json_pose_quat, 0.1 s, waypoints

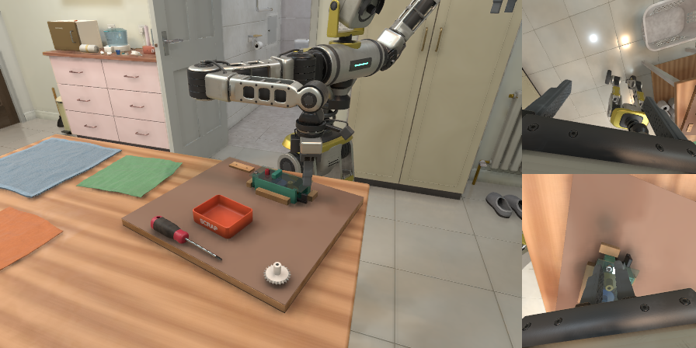R 262 -403 1002, 0 0 -100, 72 -69 0, 18. L 386 265 1375, 0 0 -100, 0 -100 0, 110. Base. Camera 733 -957 1400, -67 57 -47, 65 76 0
{"right": {"position": [0.262, -0.403, 1.002], "rotation": [0.001, -0.920, -0.391, 0.000], "gripper": 0.018}, "left": {"position": [0.386, 0.265, 1.375], "rotation": [0.000, -1.000, 0.000, 0.000], "gripper": 0.110}, "base": [0.000, 0.000, 0.000]}

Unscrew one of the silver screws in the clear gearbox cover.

{"right": {"position": [0.263, -0.403, 1.002], "rotation": [0.001, -0.919, -0.395, 0.000], "gripper": 0.008}, "base": [0.000, 0.000, 0.001]}
